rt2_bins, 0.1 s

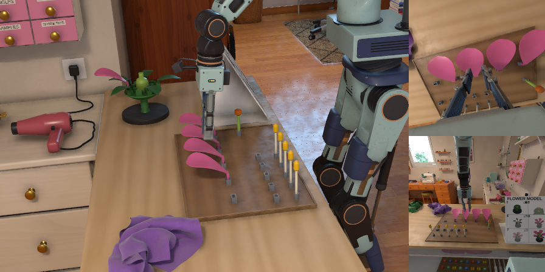R 548 335 901, 10 0 -100, 2 -100 0, 28. Base. Camera 650 1708 1527, -6 -90 -42, -99 10 -7

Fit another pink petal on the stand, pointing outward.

0 120 145 124 129 128 126 203 128 128 128
